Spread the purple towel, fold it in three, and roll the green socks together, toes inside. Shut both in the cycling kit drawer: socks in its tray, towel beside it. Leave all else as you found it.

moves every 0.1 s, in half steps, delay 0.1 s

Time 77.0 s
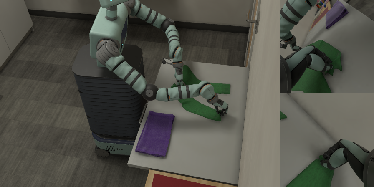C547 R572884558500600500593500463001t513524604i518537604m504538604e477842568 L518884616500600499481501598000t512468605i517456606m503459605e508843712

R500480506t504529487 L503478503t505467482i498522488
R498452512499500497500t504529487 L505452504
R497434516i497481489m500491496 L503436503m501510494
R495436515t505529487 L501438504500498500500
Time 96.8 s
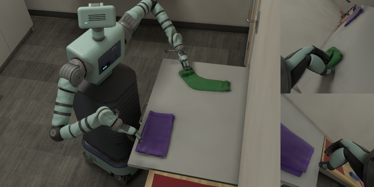C547 R457857502527595487586470458030t513518605i518561605m503561605e357852517 L531883649516590459467544584015t513474604i518446605m503447605e483812735

Lt500497500i500504500m500505500
Lt500496500i500505500m500506500
Lt500496500i500505500m500506499
Lt500496500i500505500m500506499
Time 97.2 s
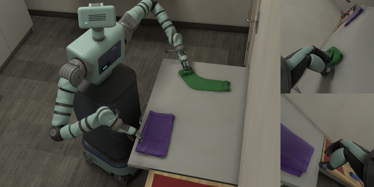C547 R457857502527595487586470458030t513518605i518561605m503561605e357852517 L531883649516590459467544584008t513471604i518450605m503452606e483812735

Lt500495500i500505500m500506499
Lt500494500i500506500m500506500
Lt499494499i500506499m500506499
Lt499492499i500507498m500506499
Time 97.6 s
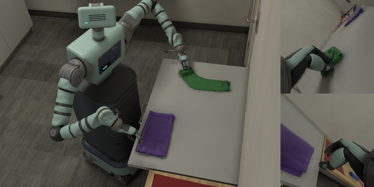C547 R457857502527595487586470458030t513518605i518561605m503561605e357852517 L531883649516590459467544584001t513468605i518454606m503456606e483812735

Lt500490497m501505497
Lt502478491i498514494m501509495
Lt504467483i497521489m502513492
Lt504465480i496523488m501514492
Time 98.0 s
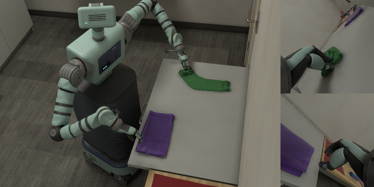C547 R457857502527595487586470458030t513518605i518561605m503561605e357852517 L531883649516590459467544584000t513467605i519457606m503458606e483812735

Lm502512493e507492498
Lt504466481e515486494
Le519478494
Le522478491
